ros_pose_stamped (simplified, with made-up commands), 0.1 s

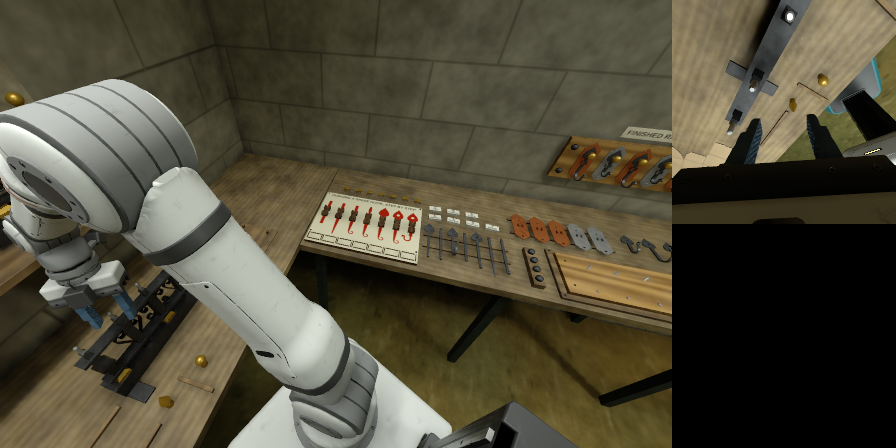R 495 206 249, -18 11 -98, -47 -88 -2, 51. Base. Camera -22 89 774, 48 -53 -70, -74 -67 0
pose: {position: {x: 0.4954, y: 0.2062, z: 0.2494}, orientation: {x: -0.965, y: 0.239, z: 0.102, w: 0.033}}
gripper: {position: 0.0511}
base: {forward: 0.0000, left: 0.0000, turn_left: 0.000}

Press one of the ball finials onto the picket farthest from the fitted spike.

pose: {position: {x: 0.4618, y: 0.2524, z: 0.2221}, orientation: {x: -0.987, y: 0.136, z: 0.084, w: 0.021}}
base: {forward: -0.0002, left: 0.0000, turn_left: 0.000}
